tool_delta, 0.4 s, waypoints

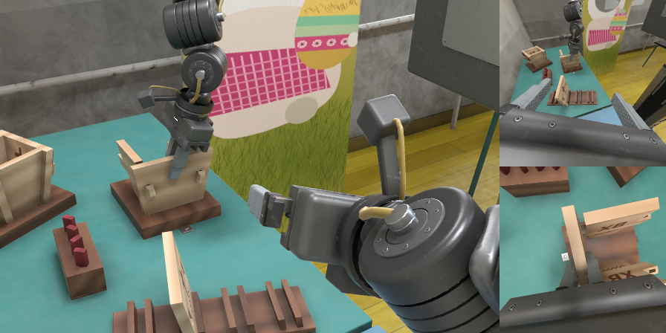R -148 504 906, -34 94 -2, -49 -15 86, 15. L 63 277 425, -21 38 90, 96 25 12, 110. Base. Camera 617, 0 48 88, 100 0 0

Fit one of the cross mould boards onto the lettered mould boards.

R499512502500500500485 L500500500 B500500500
